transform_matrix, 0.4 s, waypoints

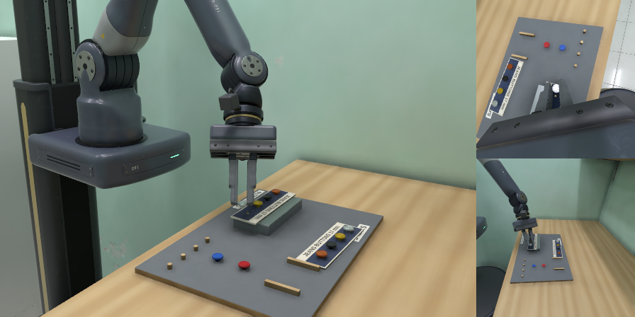R 506 -87 69, 33 -44 -84, -80 -60 0, 15. Camera 934 -668 355, -58 76 -29, 80 61 2
matrix: 0.506 -0.797 0.331 0.506 -0.665 -0.604 -0.439 -0.087 0.550 0.002 -0.835 0.069; gripper: 0.015

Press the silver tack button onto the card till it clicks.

matrix: 0.529 -0.775 0.345 0.490 -0.646 -0.632 -0.428 -0.058 0.550 0.003 -0.835 0.062; gripper: 0.000
